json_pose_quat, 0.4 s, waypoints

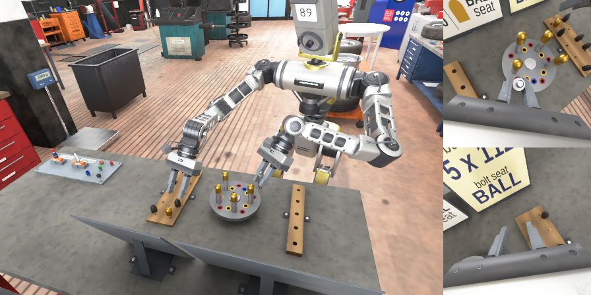R 716 -215 114, 60 0 -80, 0 -100 0, 38. L 541 1 123, 52 -26 -81, -45 -89 0, 19. Base. Camera 1109 260 680, -67 -48 -56, -55 83 -5
{"right": {"position": [0.716, -0.215, 0.114], "rotation": [0.001, 0.948, 0.000, 0.318], "gripper": 0.038}, "left": {"position": [0.541, 0.001, 0.123], "rotation": [0.070, 0.926, -0.222, 0.297], "gripper": 0.019}, "base": [0.000, 0.000, 0.000]}

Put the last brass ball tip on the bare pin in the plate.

{"right": {"position": [0.735, -0.245, 0.074], "rotation": [0.005, 0.946, -0.015, 0.322]}, "left": {"position": [0.537, -0.059, 0.105], "rotation": [0.080, 0.919, -0.248, 0.297], "gripper": 0.000}}
